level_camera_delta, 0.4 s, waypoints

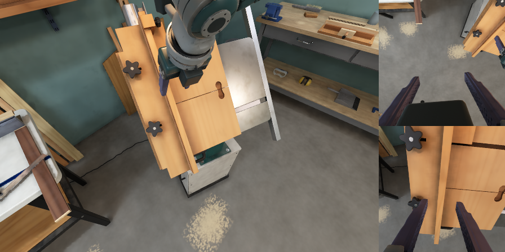R -34 249 311, -22 87 45, 90 0 44, 50. L -187 -14 90, 0 100 0, 66 0 75, 80. Camera 1477, 0 79 61, 100 0 0

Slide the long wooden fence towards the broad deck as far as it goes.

done
